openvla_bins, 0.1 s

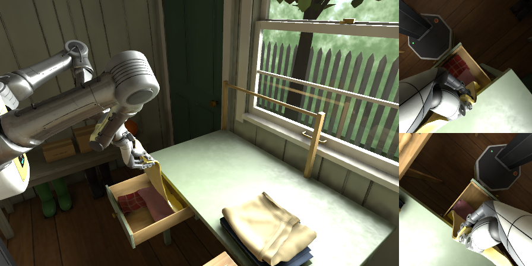R -201 112 995, 72 18 68, -38 91 15, 0, tips 19 50 132, 27 61 136, 7 60 136, -11 53 132. L -320 30 1158, 77 21 60, 40 -90 -19, 0, tips 19 -49 132, 28 -62 136, 7 -60 136, -11 -53 132. Base. Camera 1598, -2 -89 -46

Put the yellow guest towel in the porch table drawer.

124 133 128 129 129 127 0 128 128 128 128 128 128 128 128 128 128 128 128 124 134 128 130 129 126 0 128 128 128 128 128 128 128 128 128 128 128 128 128 128 128
